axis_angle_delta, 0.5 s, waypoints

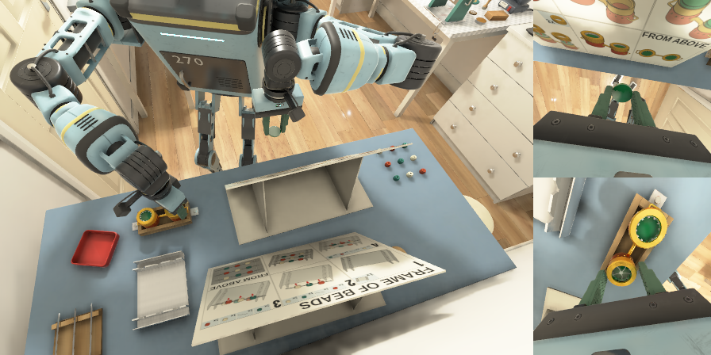R 550 3 55, 0 1 -100, -43 -91 -1, 56. L 339 248 187, -1 1 -100, 35 -94 -1, 34. Base. Camera 778 266 691, -49 -3 -87, -13 99 4

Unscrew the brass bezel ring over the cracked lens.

right position: 0.0 0.0 0.0; rotation: 0.00 0.00 -1.00 62.3
left position: 0.0 0.0 0.0; rotation: -0.74 -0.22 0.64 0.5; gripper: 3.2
base: 0.0 0.0 0.0
